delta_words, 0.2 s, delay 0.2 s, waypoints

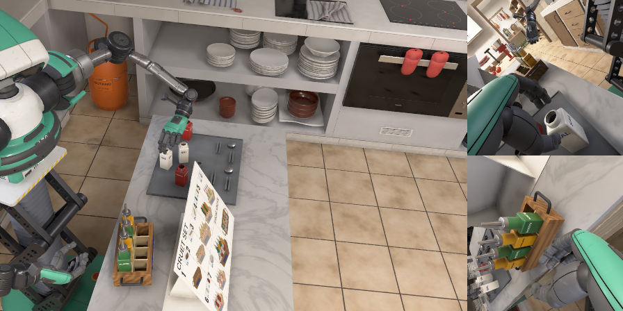R -362 1093 782, 30 7 95, 63 74 -26, 30, tips 15 24 125, 21 70 125, 4 69 125, -12 70 122, -28 72 109. L -164 1129 1311, -13 94 -31, 35 34 87, 46, tips 15 -16 124, 24 -78 126, 7 -77 125, -10 -40 66, -21 -39 60. Base. Camera 1232, 6 66 75, 100 -9 0

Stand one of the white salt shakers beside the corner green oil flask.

R right 0 tipnear 1 open 1t500500500m500500500r500500500l500499500 L down 10 tipaway 0 close 1t500498500i500502500m500501500r500500500l500500500 B500500500
